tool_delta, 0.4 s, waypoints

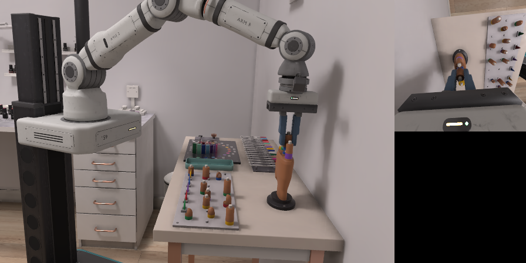R 229 196 795, -1 100 0, -100 -1 5, 17. Base. Camera 361, 1 22 98, 100 -3 0

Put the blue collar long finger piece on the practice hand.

R500500517500500500483 B500500500
